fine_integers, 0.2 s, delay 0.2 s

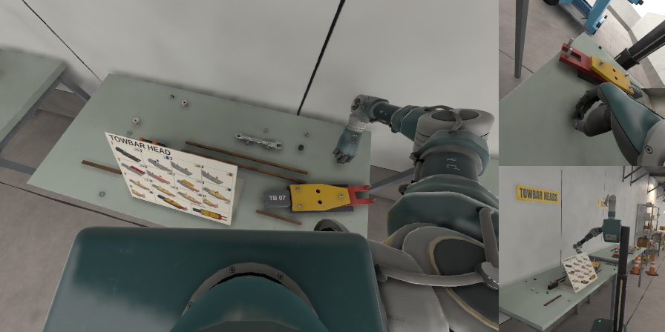R 436 -391 24, -2 0 -100, -97 24 2, 18, tips 15 29 125, 24 63 126, 6 62 126, -10 40 66, -22 39 59. Base. Head 1 69. Camera 110 -4 731, 36 1 -93, 2 -100 0
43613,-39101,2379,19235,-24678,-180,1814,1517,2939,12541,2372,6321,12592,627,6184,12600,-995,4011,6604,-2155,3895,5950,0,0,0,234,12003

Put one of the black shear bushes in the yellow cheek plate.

43668,-39143,2858,19235,-24676,-178,0,1803,5808,11407,2190,4894,12067,531,5020,11938,-993,4009,6224,-2042,3897,5615,3,1,-2,211,11993
